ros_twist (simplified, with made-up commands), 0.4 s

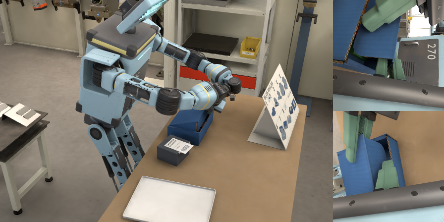R 469 46 97, -24 48 -84, 95 -5 -30, 0. L 421 87 118, -66 -70 -26, -37 0 93, 6. Base. Camera 796 -1691 1148, -27 82 -51, 95 31 0

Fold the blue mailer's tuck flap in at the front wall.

right_twist: {linear: {x: 0.010, y: -0.077, z: 0.137}, angular: {x: -0.45, y: -0.25, z: 0.06}}
right_gripper: {position: 0.000}
left_twist: {linear: {x: 0.000, y: 0.000, z: 0.000}, angular: {x: 0.00, y: 0.00, z: 0.00}}
left_gripper: {position: 0.000}
cmd_vel: {linear: {x: 0.000, y: 0.000}, angular: {z: 0.000}}
